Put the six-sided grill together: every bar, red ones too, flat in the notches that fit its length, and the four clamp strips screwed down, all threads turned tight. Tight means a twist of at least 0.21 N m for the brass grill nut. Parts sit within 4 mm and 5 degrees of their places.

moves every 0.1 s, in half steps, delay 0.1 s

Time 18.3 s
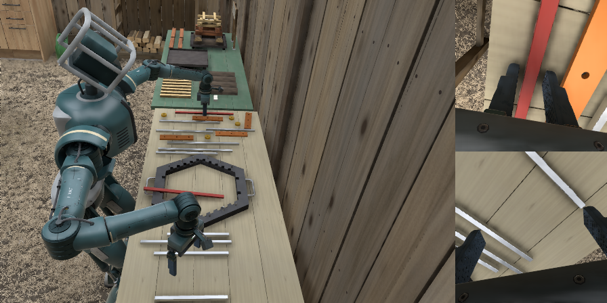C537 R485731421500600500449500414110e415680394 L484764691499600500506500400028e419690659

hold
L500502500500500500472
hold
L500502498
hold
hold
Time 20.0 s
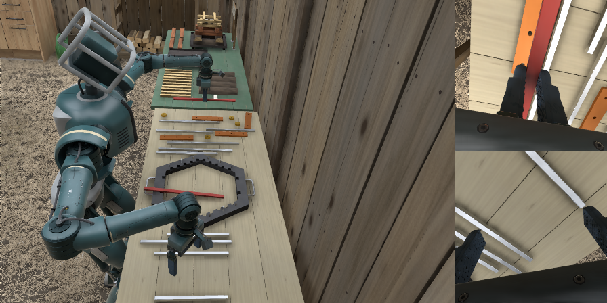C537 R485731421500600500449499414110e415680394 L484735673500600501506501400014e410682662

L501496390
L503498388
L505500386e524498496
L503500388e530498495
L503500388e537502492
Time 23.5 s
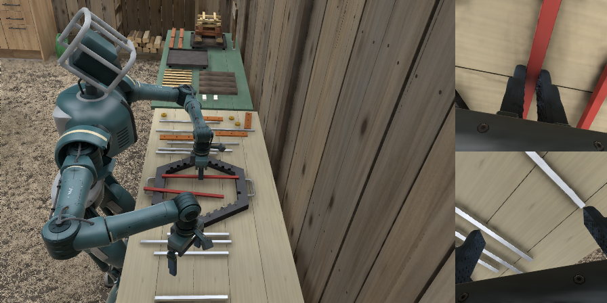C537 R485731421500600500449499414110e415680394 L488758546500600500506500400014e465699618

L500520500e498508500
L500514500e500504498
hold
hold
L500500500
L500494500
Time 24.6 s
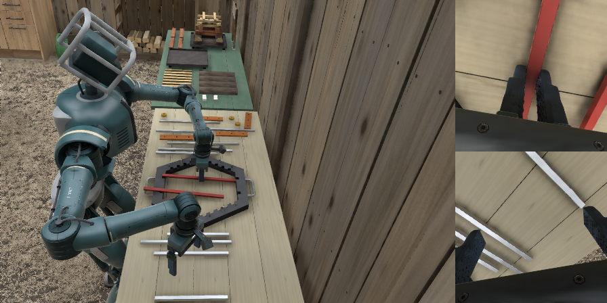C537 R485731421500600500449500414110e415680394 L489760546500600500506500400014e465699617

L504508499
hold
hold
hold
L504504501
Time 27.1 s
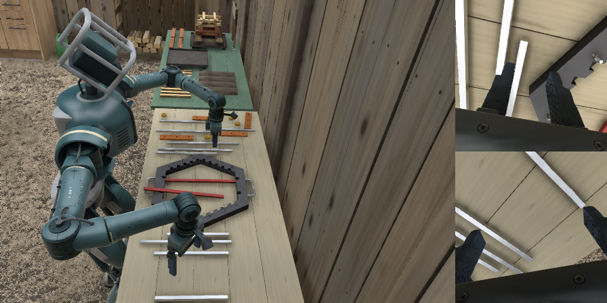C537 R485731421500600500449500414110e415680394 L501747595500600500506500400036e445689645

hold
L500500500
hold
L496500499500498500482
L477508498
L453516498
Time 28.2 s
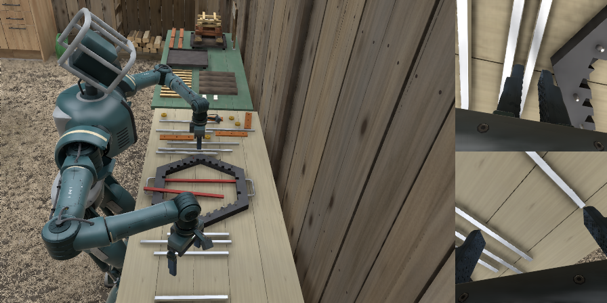C537 R485731421500600500449500414110e415680394 L481754596500600500506500400018e434691653

L434526495e468498516
L461528497
L488530500
L500528500
L502520500
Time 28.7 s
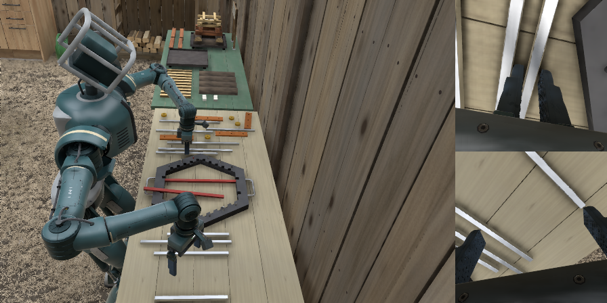C537 R485731421500600500449500414110e415680394 L469762595499600500506500400018e427693656

hold
L500502500
hold
hold
L500500500500500500482
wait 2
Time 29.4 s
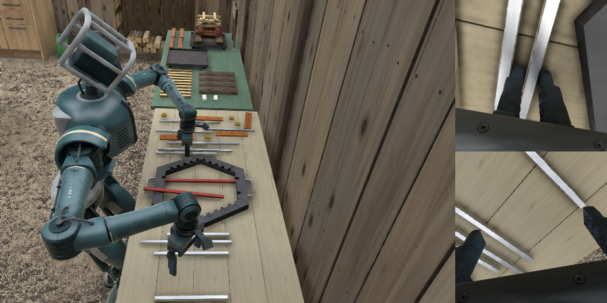C537 R485731421500600500449499414110e415680394 L469764595499600500506500400015e427694656

hold
L500492500
L500476500
L500454500
L500438500
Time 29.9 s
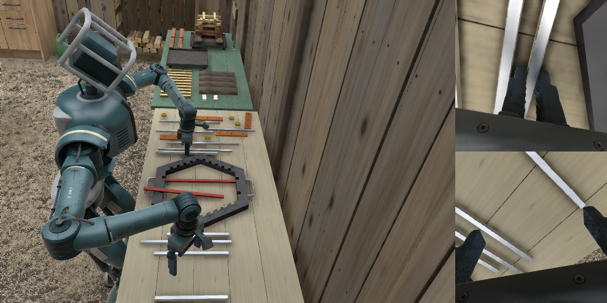C537 R485731421500600500449499414110e415680394 L469762595499600500506500400012e427693656

L500428498
L499426494
L500432486502506500500
L502438473502518500500
L503448457500532500500e543482480
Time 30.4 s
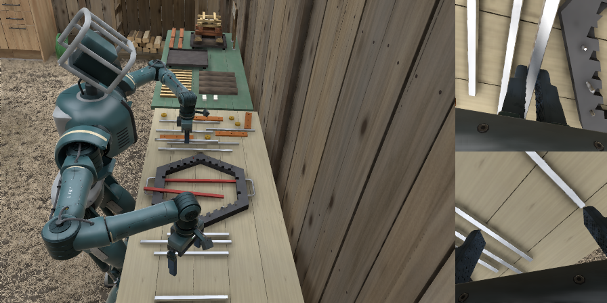C537 R485731421500600500449499414110e415680394 L469744594500600500505500400012e428688656

L502462443500544500500
L501476437500550500500
L503484433500552500500
L502490431500550500500
L502494429498550500500
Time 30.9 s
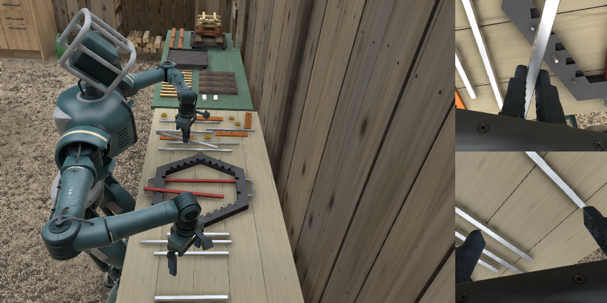C537 R485731421500600500449499414110e415680394 L470735578500600501464500407012e443685648

L502498431498552500500
L504498430500552500500
L504498430500550500500
L502498431500550498500e546492437
L502498431500552498500
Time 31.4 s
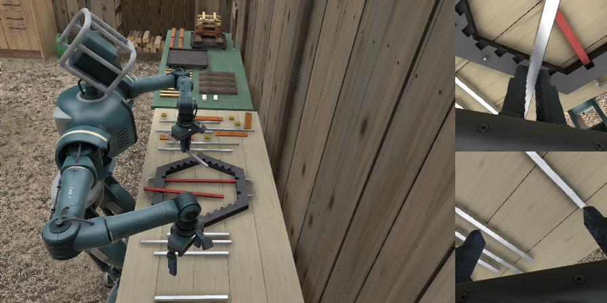C537 R485731421500600500449499414110e415680394 L471734559499600501424500435012e458687632

L502498431500552500500
L503498433498548500500
L501498437498546500500
L501498447500540500500
L501498459500530500500
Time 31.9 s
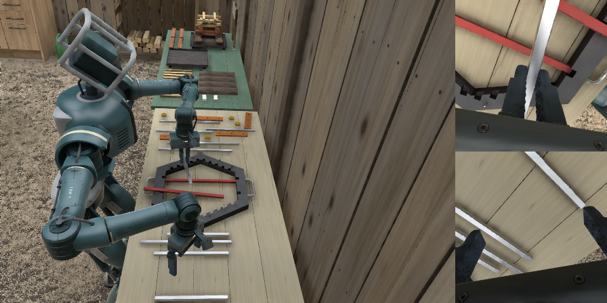C537 R485731421500600500449499414110e415680394 L472734540499600500402500478012e468686615

L502498473500518500500
hold
hold
L500498502498500500500
hold
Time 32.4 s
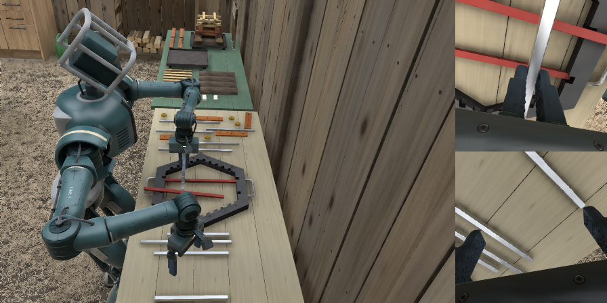C537 R485731421500600500449499414110e415680394 L472734534499600501400500493012e471686608

hold
L498530498500498500500
L498564498
L500584500
L500586500500502500500
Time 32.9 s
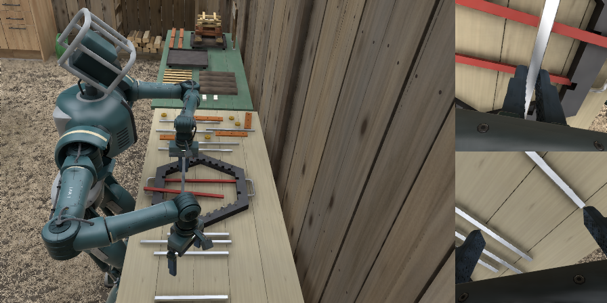C537 R485731421500600500449500414110e415680394 L472741534499600500400499493012e470690609

L500566500
L500538500
L500522500
L500516500
L498516500
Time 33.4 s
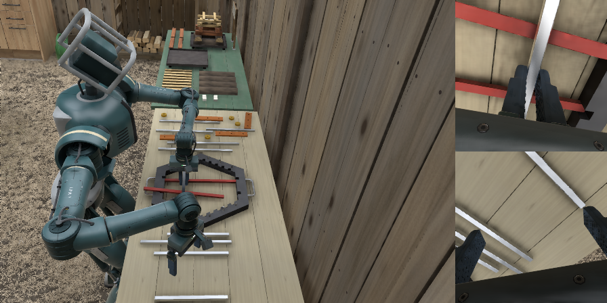C537 R485731421500600500449499414110e415680394 L472757534499600500400499494012e469698609

L498520500e500504498
L498518500e501502494
hold
hold
L498518500
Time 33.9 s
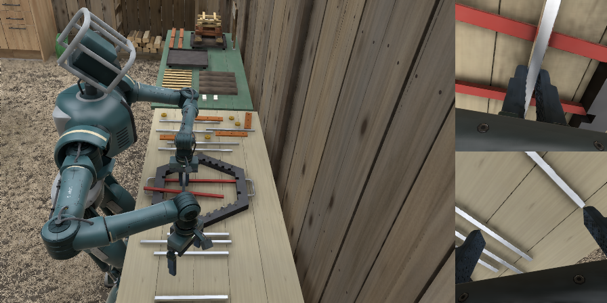C537 R485731421500600500449500414110e415680394 L472758534500600500400500494012e469698609

L498516500
L498506500
L498494500
L502492500
L506494501
L504502501
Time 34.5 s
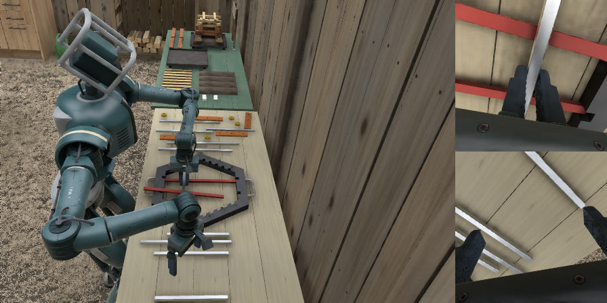C537 R485731421500600500449499414110e415680394 L472757534499600500400499493012e469698609

L504508501
L502512500
L502516500
L500518500
hold
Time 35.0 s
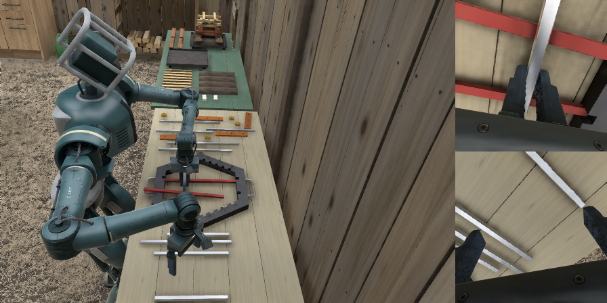C537 R485731421500600500449500414110e415680394 L472758534499600500400499493012e469698609

hold
L500504500
L500494500
L502492498
L501494496
L501500496
L502508498
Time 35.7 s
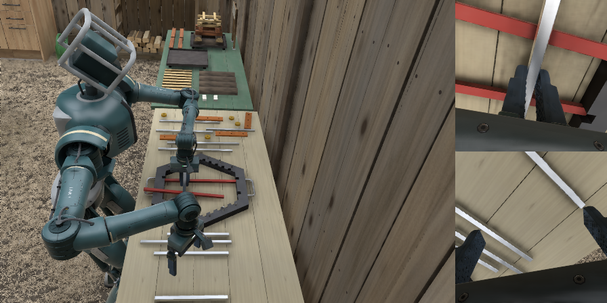C537 R485731421500600500449499414110e415680394 L472758533499600500400499493012e469698608

L502512500
L500514500
L500516500
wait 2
L500504500
L500494502
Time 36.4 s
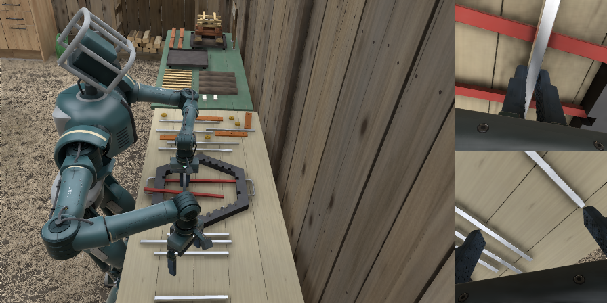C537 R485731421500600500449500414110e415680394 L473758533499600500400500493012e469698608

L499492506
L500494510
L501502508
L501508504
L501514504
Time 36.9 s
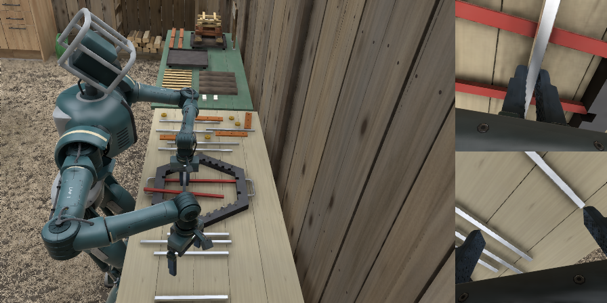C537 R485731421500600500449500414110e415680394 L472758534499600500400499493012e468698609

L501514504
L501514504502502500500
hold
hold
L501504504
L501494504
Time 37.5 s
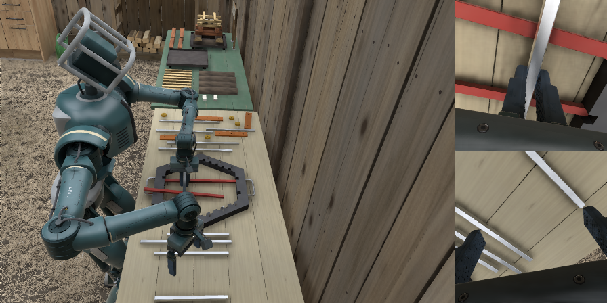C537 R485731421500600500449500414110e415680394 L472758534500600499400500493012e468699609

L501492496
L502494489
L502500487
L501508494
L500512500
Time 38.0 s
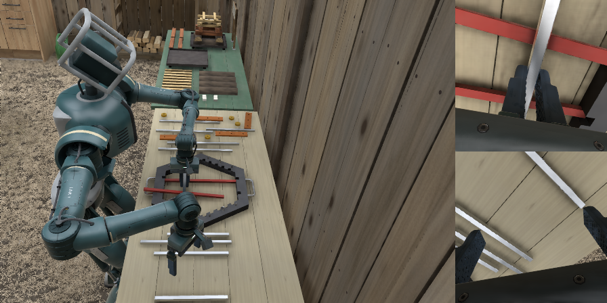C537 R485731421500600500449500414110e415680394 L473758532499600501400499493012e469699607

L500514500
L500516500
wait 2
L500504500
L500494502
L501492506500504500500
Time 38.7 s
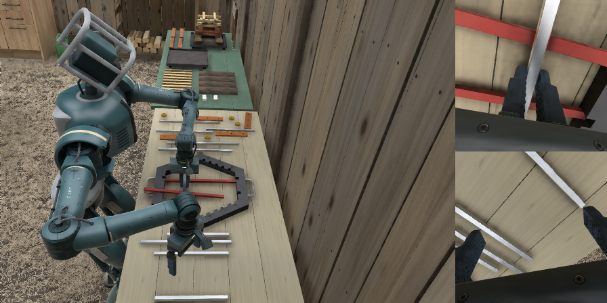C537 R485731421500600500449499414110e415680394 L473758532500600500400500493012e469699607

L502494512
L504502510e499492506
L503508504
L502510500
L502514500
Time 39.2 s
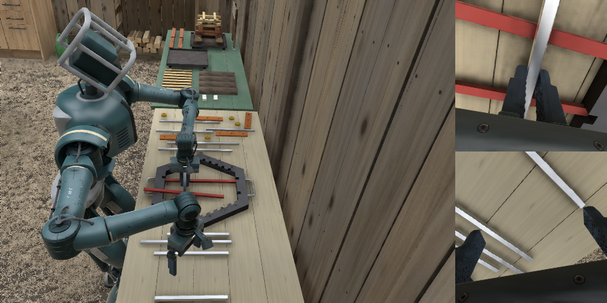C537 R485731421500600500449500414110e415680394 L473758534499600500400499493012e469698609

hold
hold
L502504500
L500494500
L498492500
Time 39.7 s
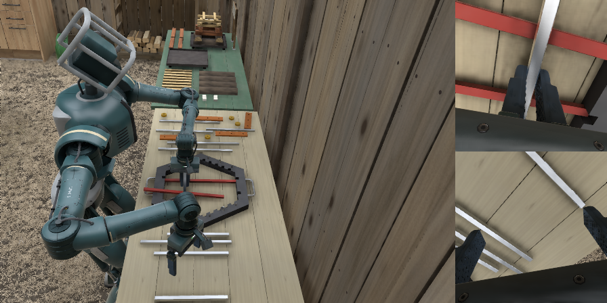C537 R485731421500600500449499414110e415680394 L473758534499600500400499493012e469698609

L498494500500500498500
L498500500
L498508500
L498512500
L500514500
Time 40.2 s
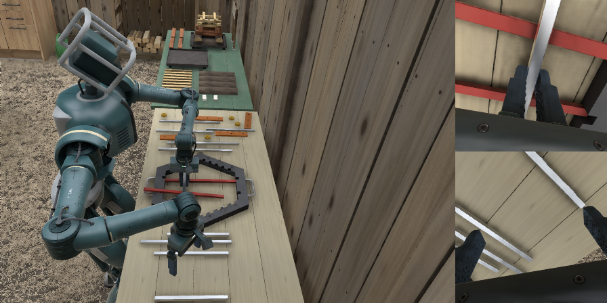C537 R485731421500600500449500414110e415680394 L472758534500600500400500493012e468698609

hold
hold
L498504500
L498494502
L499492506
L502494510500502500500
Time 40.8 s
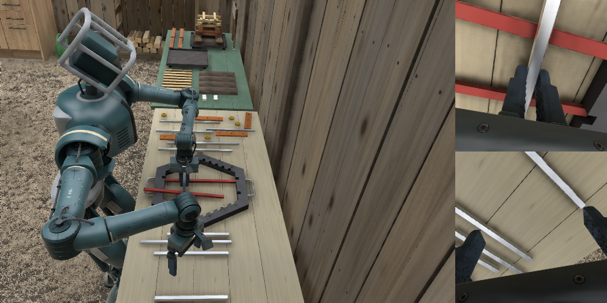C537 R485731421500600500449499414110e415680394 L472758534500600500400500493012e468698609

L502502510
L504510510
L502514510
L502514510
hold
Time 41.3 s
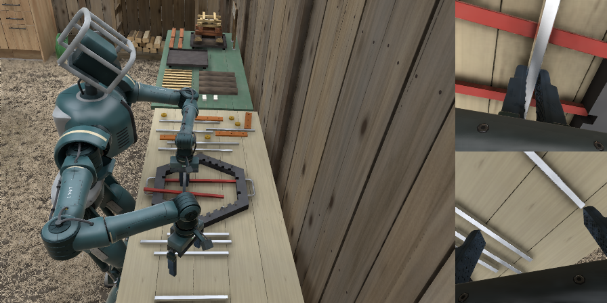C537 R485731421500600500449500414110e415680394 L472758534500600499400500493012e468698610

L502516510
hold
hold
L502504510
L501494508
L501492496
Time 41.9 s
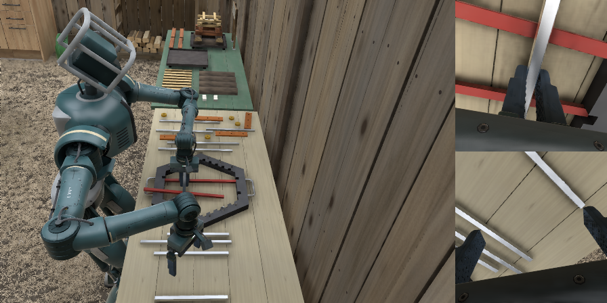C537 R485731421500600500449500414110e415680394 L472759534500600499400500493012e468699610

L503494483
L503500483
L503508491
L500512498
L498514500
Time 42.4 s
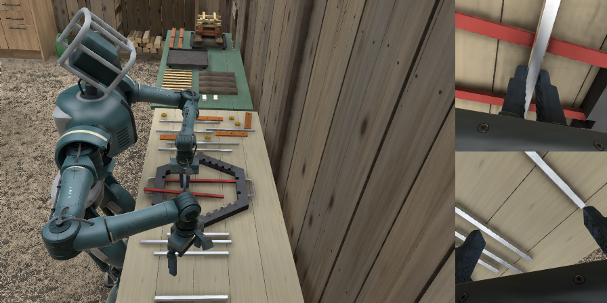C537 R485731421500600500449500414110e415680394 L473758531500600500400500494012e469699607

hold
hold
R508504525500496500460 L498490500
R515508552500492500460 L498464500
R520512580500488500460 L500432500e508460501
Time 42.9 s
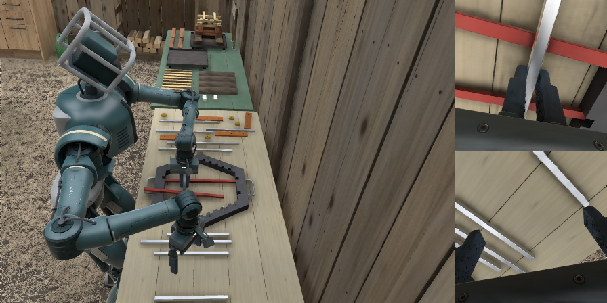C537 R486731425500600500451500413106e416680395 L473757531500600500400500494012e469699607

R523516598502484500460e566488517 L499418504e506470499
R524516603502482500460 L497420521e501456518
R526514605500482500460 L495432543
R525516607500482500464 L496446572
R526518607500484500500 L494464594
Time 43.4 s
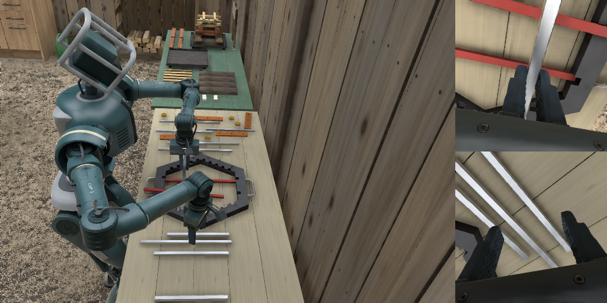C537 R492735452500600500465499406061e435677400 L472737538500600500400500494012e469688611

R526516605502484500500 L494480605
R526516605502482500500 L492490609
R526516603500482498500 L491496611
R526516605500482498500e574502575 L493498613502500500500
R526516605502484500500e566498578 L494498609
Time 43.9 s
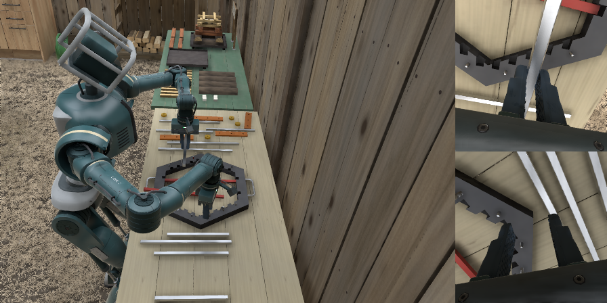C537 R500740482500600499481499402038e458678416 L470733568500600499400500494012e454686638

R526516603502484500500 L493498603e407488573
R526516603500482500500 L494498582e422490552
R526514603500482500500 L496498558e443494534
R525516597502484498500 L497500531
R521516588502486498500
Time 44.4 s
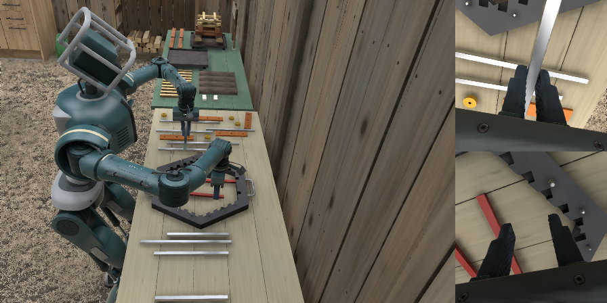C537 R507744510499600499497499400038e474679441 L468733590500600500400500494012e431684655

R518510572502488500500
R513508553500492500500
R507504527500496498500
L500498500
hold
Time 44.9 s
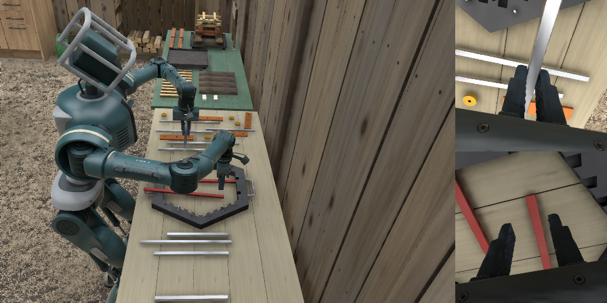C537 R510747525500600499505499400038e479682457 L468733591500600500400500494012e430684655

hold
R473504498500500502490
R445510497501500504500
R424514495501500506500
R412516495501500508500
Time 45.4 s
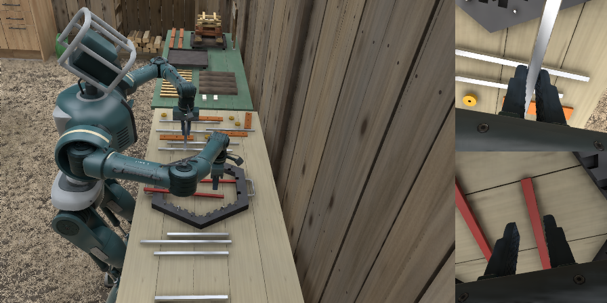C537 R502748525499600500505500400028e479682455 L468733591500600500400500494012e430684655

R406516496499500508500
R406516496499500508500
R412514497499500506500
R426516496499500506500
R457524497501500504500
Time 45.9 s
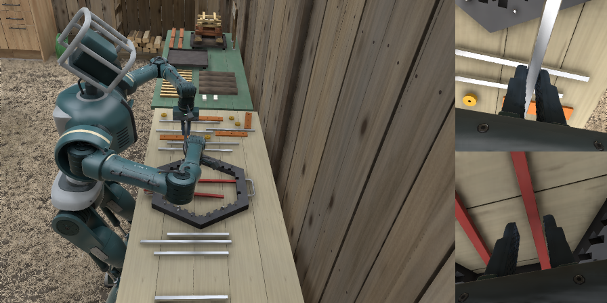C537 R478752523493600500505500400028e477685450 L468733591500600500400500494012e430684655

R486530498
R498526500
R500518500
R500510500
hold
